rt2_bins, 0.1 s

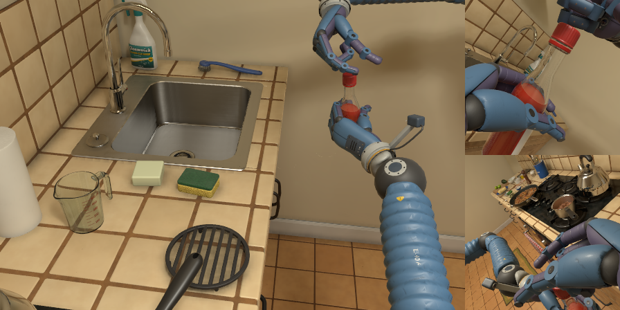R 629 -304 390, -64 67 -39, 76 62 -19, 22, tips 16 15 145, 15 68 142, 6 36 77, -9 32 69. L 610 -360 261, -20 -98 -3, -98 20 -8, 15, tips 14 -29 146, 22 -65 141, 5 -53 142, -11 -58 137. Camera 754 533 747, 13 -81 -58, -99 -15 0

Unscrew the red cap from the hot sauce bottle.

0 128 128 128 128 128 128 211 128 128 128 128 128 128 128 128 128 128 127 129 128 128 128 128 128 128 255 128 128 128 128 128 128 128 128 128 128 128 128
